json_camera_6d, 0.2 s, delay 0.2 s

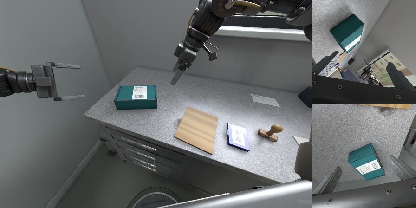R 82 -128 458, -35 61 71, -21 69 -70, 108. L -325 -91 436, 79 -13 60, -2 -98 -18, 110. Base. Head -8 44. Camera 423, 0 -72 -70
{"right": {"position": [0.082, -0.128, 0.458], "rotation": [0.912, 0.393, 0.116, -0.206, 0.686, -0.698], "gripper": 0.108}, "left": {"position": [-0.325, -0.091, 0.436], "rotation": [-0.609, -0.124, 0.783, -0.024, -0.984, -0.175], "gripper": 0.110}, "base": [0.000, 0.000, 0.000], "head": [-0.141, 0.770]}

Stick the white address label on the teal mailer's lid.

{"right": {"position": [0.147, -0.136, 0.434], "rotation": [0.885, 0.461, 0.063, -0.298, 0.666, -0.684], "gripper": 0.108}, "left": {"position": [-0.324, -0.091, 0.436], "rotation": [-0.610, -0.125, 0.782, -0.024, -0.984, -0.175], "gripper": 0.110}, "base": [0.000, 0.000, 0.000], "head": [-0.141, 0.769]}
